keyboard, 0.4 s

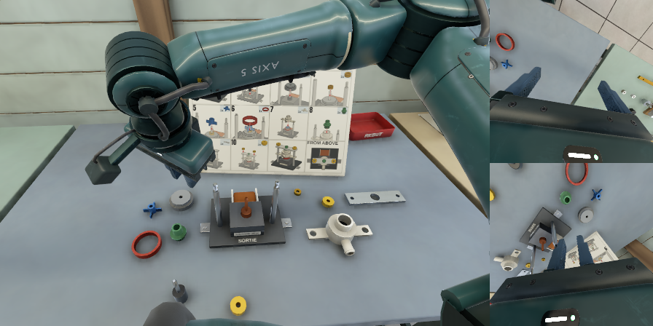R -103 288 290, -3 95 32, -87 -18 46, 22. L -436 250 180, 0 100 0, -96 0 -27, 110. Base. Head -16 42. Camera 1264, 0 67 75, 100 0 0

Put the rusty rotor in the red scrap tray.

R> d25 r33 s15 i5 q14 l5
